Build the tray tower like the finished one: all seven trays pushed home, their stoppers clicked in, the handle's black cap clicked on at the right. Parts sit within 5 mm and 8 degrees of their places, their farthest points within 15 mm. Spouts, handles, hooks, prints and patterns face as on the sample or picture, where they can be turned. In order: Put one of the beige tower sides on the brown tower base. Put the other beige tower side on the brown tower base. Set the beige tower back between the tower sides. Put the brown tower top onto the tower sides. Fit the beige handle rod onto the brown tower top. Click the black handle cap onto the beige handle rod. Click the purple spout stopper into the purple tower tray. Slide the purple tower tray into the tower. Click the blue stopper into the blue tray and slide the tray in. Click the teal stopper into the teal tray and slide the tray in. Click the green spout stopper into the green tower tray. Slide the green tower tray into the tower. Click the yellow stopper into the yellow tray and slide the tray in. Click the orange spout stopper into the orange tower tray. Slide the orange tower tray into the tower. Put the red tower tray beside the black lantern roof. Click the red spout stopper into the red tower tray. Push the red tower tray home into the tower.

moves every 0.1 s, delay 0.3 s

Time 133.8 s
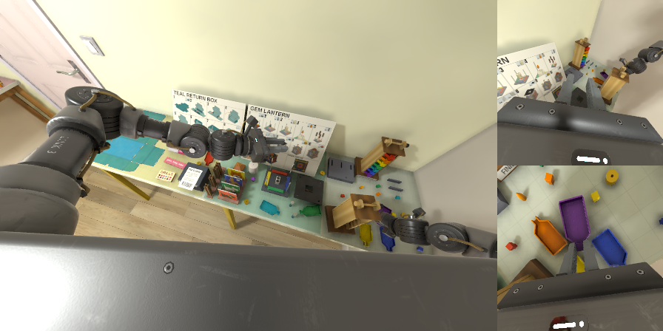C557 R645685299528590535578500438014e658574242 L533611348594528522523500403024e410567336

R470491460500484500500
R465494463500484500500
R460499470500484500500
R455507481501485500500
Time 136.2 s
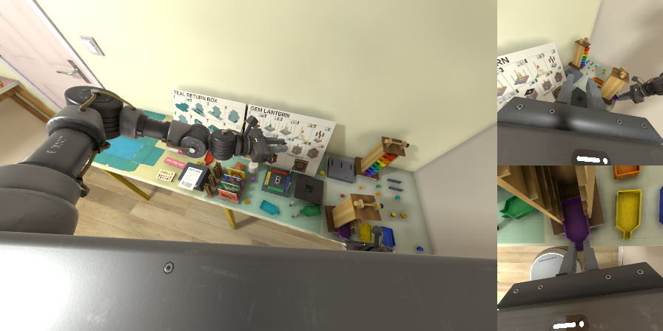C557 R604686284504590544599500490014e653586236 L533611348594528522523500403024e410567336

hold
R500500502500500500512
hold
hold
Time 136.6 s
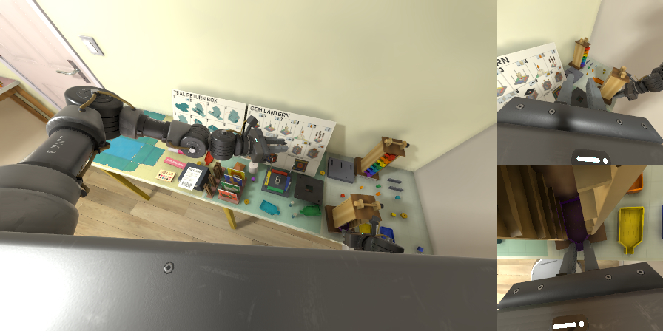C557 R605686291504590544599500490014e654586239 L533611348594528522523500403024e410567336

hold
hold
hold
R498498489
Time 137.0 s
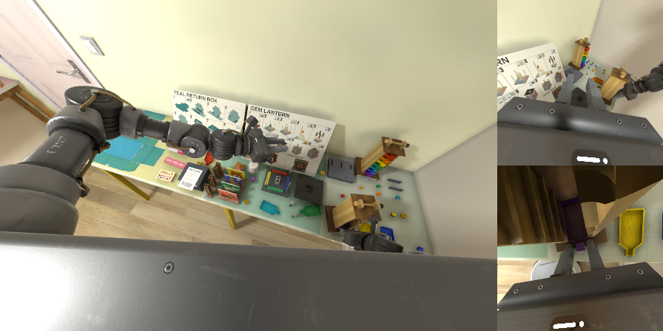C557 R605686291505590544599500490026e654586239 L533611348594528522523500403024e410567336

R501497478
R517498476500502499500
R536499481501505499500
R549500488501508499500
R554500493502510499500
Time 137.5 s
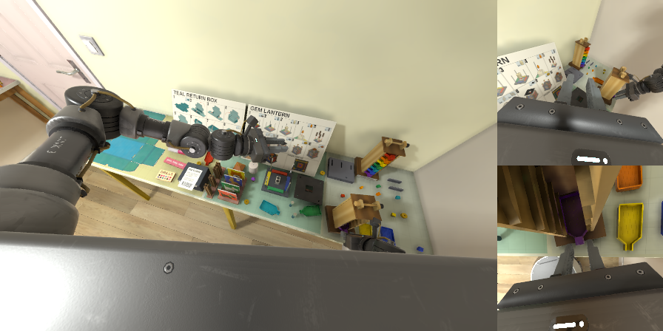C557 R605686287504590544599500490026e654585237 L533611348594528522523500403024e410567335

R557501494502512499500
R557501494502512499500
R557500493503512498500
R558500493503513498500
